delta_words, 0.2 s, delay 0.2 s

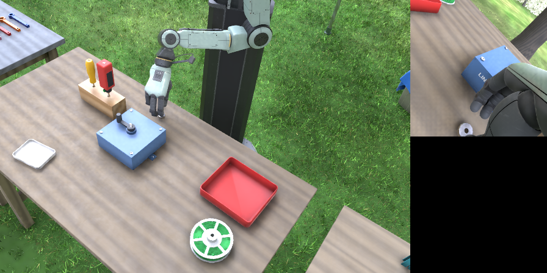R -96 969 1019, 0 100 0, -30 0 -96, 36, tips 19 28 148, 31 83 150, 8 84 150, -14 48 78. Camera 1021, 6 74 67, 100 -7 0

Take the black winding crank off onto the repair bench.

R left 35 up 69 near 51 cw 3 open 1t500500500i500500500m500500500r500500501
